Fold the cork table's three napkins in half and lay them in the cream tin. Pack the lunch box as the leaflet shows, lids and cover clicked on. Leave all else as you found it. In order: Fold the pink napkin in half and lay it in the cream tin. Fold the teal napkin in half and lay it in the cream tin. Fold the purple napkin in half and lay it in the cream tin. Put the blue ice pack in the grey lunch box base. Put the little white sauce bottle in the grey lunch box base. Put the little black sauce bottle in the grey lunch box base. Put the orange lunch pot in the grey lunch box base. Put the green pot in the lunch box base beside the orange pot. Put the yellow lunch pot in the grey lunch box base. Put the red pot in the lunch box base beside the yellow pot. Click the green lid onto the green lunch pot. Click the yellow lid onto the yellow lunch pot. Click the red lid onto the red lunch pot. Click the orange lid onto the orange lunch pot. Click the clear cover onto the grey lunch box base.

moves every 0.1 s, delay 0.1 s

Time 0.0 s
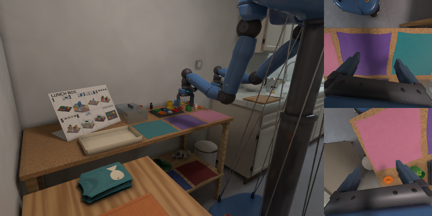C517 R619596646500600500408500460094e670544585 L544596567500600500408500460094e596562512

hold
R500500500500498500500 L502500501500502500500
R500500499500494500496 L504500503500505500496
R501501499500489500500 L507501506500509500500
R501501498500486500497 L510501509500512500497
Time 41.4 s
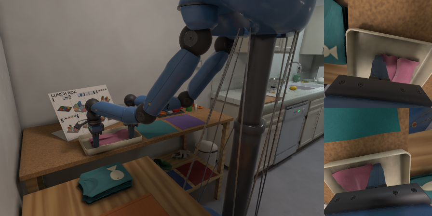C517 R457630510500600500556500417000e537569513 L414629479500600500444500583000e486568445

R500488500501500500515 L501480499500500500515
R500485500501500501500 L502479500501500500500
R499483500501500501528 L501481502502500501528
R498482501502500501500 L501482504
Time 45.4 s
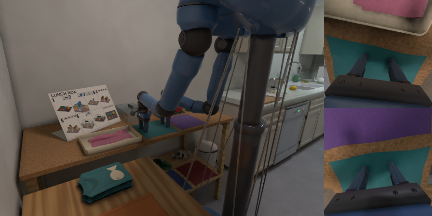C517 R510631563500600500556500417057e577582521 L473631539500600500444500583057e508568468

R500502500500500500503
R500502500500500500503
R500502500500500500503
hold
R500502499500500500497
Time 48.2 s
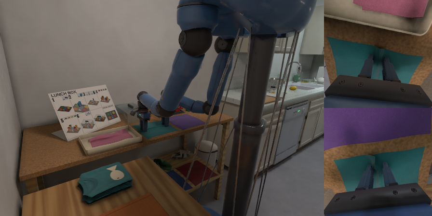C517 R510631563499600500556500417028e577582521 L473631539500600500444500583028e508568468

hold
R499502501
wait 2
R499502501500500500492 L499502500500500500492
hold
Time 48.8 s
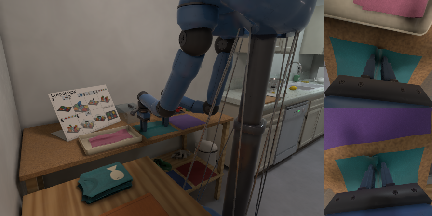C517 R510631563500600500556500417021e577582521 L473631539500600500444500583021e508568468

hold
R500502500
R500502500500500500493 L500502500500500500493
hold
L499502500500501500504
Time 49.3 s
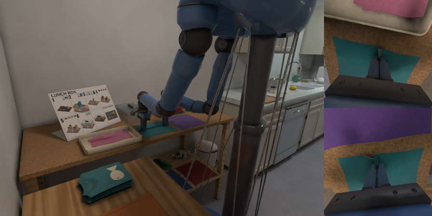C517 R509631563500600500556500417006e577582521 L473631539500600500444500583003e508568468

hold
hold
R501503501500500500490 L499502500500499500495
hold
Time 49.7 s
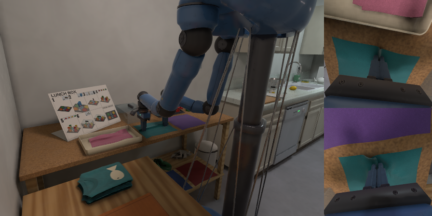C517 R509631563500600500556500417006e577582521 L473631539500600500444499583004e508568468

hold
R502504500
hold
hold
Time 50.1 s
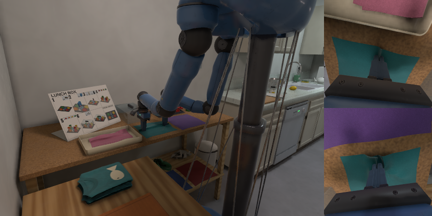C517 R509631563499600501556501417002e577582521 L473631539500600501444499583002e508568468

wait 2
R501498500500501500500 L500496499
R501491501501501501500 L500489499501501501500
R500483501502500501500 L499481501503501502500
R498476501504500502500 L499476501504500502500
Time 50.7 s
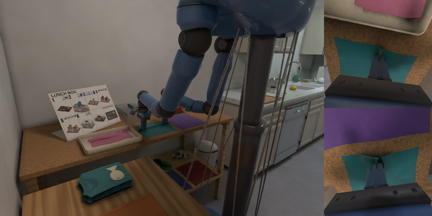C517 R509629563498600501556502417002e577582521 L473629539499600501444498583002e509569467

R497473501506500503500 L498474500505499503500
R496473502507500504500 L497474500506500505500
R495473502507500505500 L496473502507500505500
R495474502507500505500 L494474503507500505500
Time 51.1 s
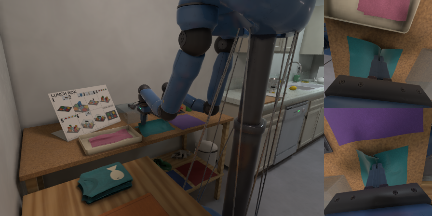C517 R508618564494599509556511418002e578582521 L472618540494599509444489582002e511571463

R494475502508500505500 L493475503507500505500
R494476502508500505500 L493475502508500505500
R493476502507500505500 L492476501508500505500
R492476502507500505500 L492477501507500505500
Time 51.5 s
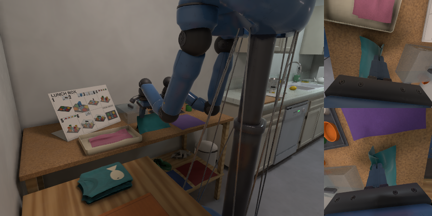C517 R505606565486597521554525420002e578582520 L469606541486597521446475580002e512573460

R490477502508500505500 L490477502508500505500
R490479501508500505500 L489479502508500505500
R492484501506501504500 L491484501506500504500
R494489501504500503500 L494489500504500503500
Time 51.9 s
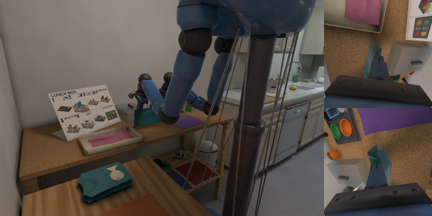C517 R501596566478592531552538424002e577582520 L465596541479592532448462577002e512574458

R497495501502500501500 L497495500
R499498500501500500500 L499499500
R500500500
hold
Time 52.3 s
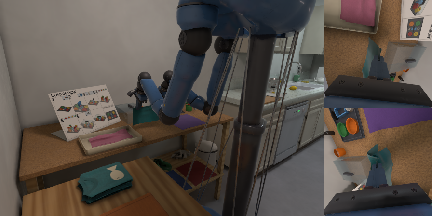C517 R499593566476591535551542425002e576582520 L463593541477591535449458575002e512574457

hold
hold
hold
hold
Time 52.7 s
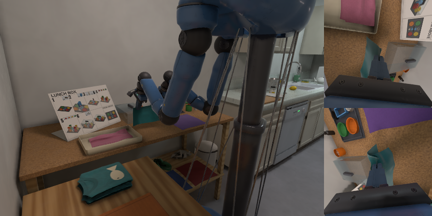C517 R499593566476591535551542425002e576582520 L463593541477591535449458575002e512574457

hold
hold
hold
hold
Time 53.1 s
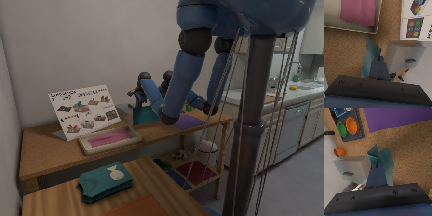C517 R499593566476591535551542425002e576582520 L463593542477591535449458575002e512574457

hold
hold
hold
hold
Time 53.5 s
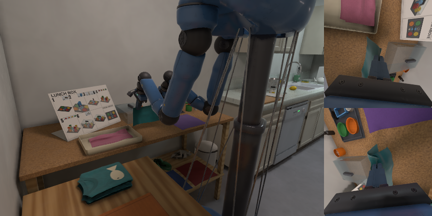C517 R499593566476591535551542425002e576582520 L463593541477591535449458575002e512574457

hold
hold
hold
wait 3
R492498497 L491498497
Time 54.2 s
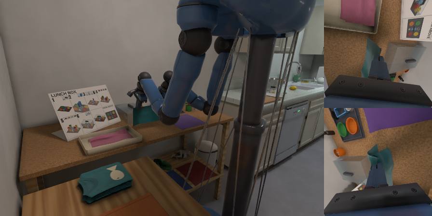C517 R499593566476591535551542425002e576582520 L463593541477591535449458575002e512574457

R482497493 L481497493
R472496489 L472496489
R465495487 L465495487
R463495486 L463495486
